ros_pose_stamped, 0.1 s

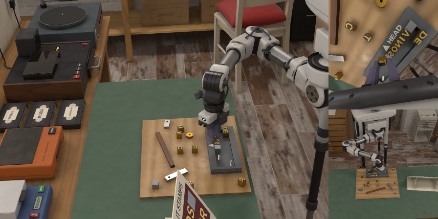R 593 -89 86, 0 0 -100, -85 -53 0, 20. Base. Camera 1080 1266 1150, -19 -81 -55, -96 26 -5
pose: {position: {x: 0.5928, y: -0.0885, z: 0.0856}, orientation: {x: -0.875, y: 0.485, z: 0.001, w: 0.001}}
gripper: {position: 0.0202}
base: {forward: 0.0000, left: 0.0000, turn_left: 0.000}

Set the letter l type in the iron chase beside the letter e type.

pose: {position: {x: 0.5561, y: -0.1183, z: 0.0834}, orientation: {x: -0.742, y: 0.671, z: 0.001, w: -0.004}}
gripper: {position: 0.0002}
base: {forward: 0.0000, left: 0.0001, turn_left: 0.000}
